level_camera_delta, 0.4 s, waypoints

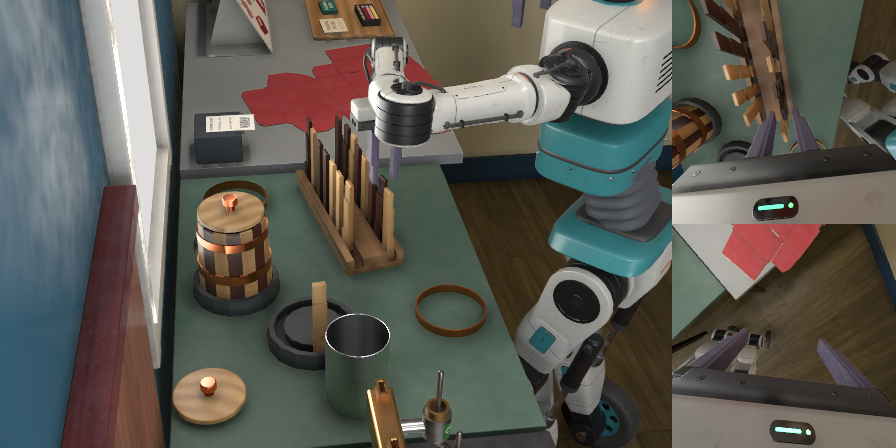R 463 810 2024, 0 100 0, 62 0 78, 128. L 98 949 1523, 0 100 -1, 96 0 29, 30. Base. Camera 1130, 0 57 82, 100 0 0

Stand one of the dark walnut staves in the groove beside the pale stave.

R500499500 L500521502501500500500 B500500500
